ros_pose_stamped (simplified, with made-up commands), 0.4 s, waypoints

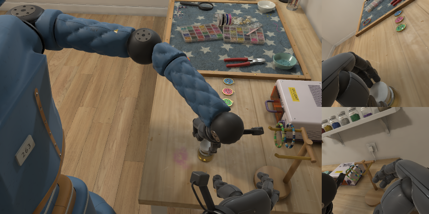R 644 -98 220, -3 82 -57, 100 4 0, 72, tips 17 3 123, 28 91 125, 6 91 125, -13 40 67. L 600 112 68, 0 0 -100, 33 -94 0, 37, tips 17 -19 123, 26 -73 124, 6 -73 124, -13 -42 58. Camera 511 -411 742, -7 70 -71, 100 9 -1
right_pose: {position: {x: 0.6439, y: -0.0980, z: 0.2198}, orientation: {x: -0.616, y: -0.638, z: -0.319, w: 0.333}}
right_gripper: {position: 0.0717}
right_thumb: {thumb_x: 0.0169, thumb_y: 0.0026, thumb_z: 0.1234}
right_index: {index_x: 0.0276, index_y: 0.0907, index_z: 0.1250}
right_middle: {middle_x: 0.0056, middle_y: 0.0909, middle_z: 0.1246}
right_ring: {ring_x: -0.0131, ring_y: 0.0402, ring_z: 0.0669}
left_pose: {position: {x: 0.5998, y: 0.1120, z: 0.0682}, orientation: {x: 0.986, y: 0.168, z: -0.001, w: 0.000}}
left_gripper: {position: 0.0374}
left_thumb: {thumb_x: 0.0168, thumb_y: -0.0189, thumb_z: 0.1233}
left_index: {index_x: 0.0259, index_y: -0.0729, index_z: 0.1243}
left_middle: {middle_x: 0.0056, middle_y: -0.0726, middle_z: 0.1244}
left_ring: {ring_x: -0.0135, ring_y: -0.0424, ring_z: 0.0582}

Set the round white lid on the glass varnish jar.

right_pose: {position: {x: 0.6440, y: -0.0981, z: 0.2193}, orientation: {x: -0.616, y: -0.638, z: -0.319, w: 0.333}}
right_gripper: {position: 0.0713}
right_thumb: {thumb_x: 0.0170, thumb_y: 0.0025, thumb_z: 0.1241}
right_index: {index_x: 0.0274, index_y: 0.0903, index_z: 0.1249}
right_middle: {middle_x: 0.0056, middle_y: 0.0911, middle_z: 0.1246}
right_ring: {ring_x: -0.0131, ring_y: 0.0402, ring_z: 0.0670}
left_pose: {position: {x: 0.5996, y: 0.1118, z: 0.0576}, orientation: {x: 0.986, y: 0.167, z: -0.001, w: 0.001}}
left_gripper: {position: 0.0229}
left_thumb: {thumb_x: 0.0159, thumb_y: -0.0259, thumb_z: 0.1223}
left_index: {index_x: 0.0259, index_y: -0.0692, index_z: 0.1237}
left_middle: {middle_x: 0.0056, middle_y: -0.0699, middle_z: 0.1238}
left_ring: {ring_x: -0.0134, ring_y: -0.0425, ring_z: 0.0582}
